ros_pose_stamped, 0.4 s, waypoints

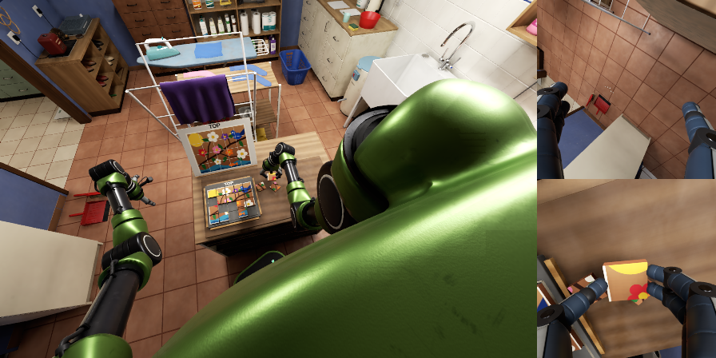R 490 -364 77, -3 -4 -100, -54 -84 5, 44, tips 0 -30 145, 12 30 147, -12 30 147. L 727 220 214, 48 0 -88, -88 0 -48, 126, tips 0 75 145, 12 -74 147, -12 -74 147. Base. Head -37 61. Camera 87 -40 987, 38 -29 -88, -60 -80 0
right_pose: {position: {x: 0.4899, y: -0.3643, z: 0.0769}, orientation: {x: 0.958, y: -0.284, z: -0.008, w: 0.024}}
right_gripper: {position: 0.0436}
right_thumb: {thumb_x: 0.0000, thumb_y: -0.0303, thumb_z: 0.1449}
right_index: {index_x: 0.0115, index_y: 0.0304, index_z: 0.1466}
right_middle: {middle_x: -0.0115, middle_y: 0.0303, middle_z: 0.1468}
left_pose: {position: {x: 0.7272, y: 0.2204, z: 0.2138}, orientation: {x: -0.685, y: 0.686, z: -0.174, w: 0.174}}
left_gripper: {position: 0.1261}
left_thumb: {thumb_x: 0.0000, thumb_y: 0.0752, thumb_z: 0.1454}
left_index: {index_x: 0.0115, index_y: -0.0741, index_z: 0.1465}
left_middle: {middle_x: -0.0115, middle_y: -0.0741, middle_z: 0.1465}
base: {forward: 0.0000, left: 0.0000, turn_left: 0.000}
head: {pan: -0.641, tilt: 1.069}

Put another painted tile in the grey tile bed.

right_pose: {position: {x: 0.5269, y: -0.2085, z: 0.0771}, orientation: {x: 0.968, y: -0.245, z: -0.015, w: 0.055}}
right_gripper: {position: 0.0290}
right_thumb: {thumb_x: 0.0000, thumb_y: -0.0224, thumb_z: 0.1434}
right_index: {index_x: 0.0115, index_y: 0.0236, index_z: 0.1455}
right_middle: {middle_x: -0.0115, middle_y: 0.0226, middle_z: 0.1456}
left_pose: {position: {x: 0.7273, y: 0.2203, z: 0.2138}, orientation: {x: -0.685, y: 0.685, z: -0.175, w: 0.175}}
base: {forward: -0.0001, left: -0.0001, turn_left: 0.000}
head: {pan: -0.640, tilt: 1.068}
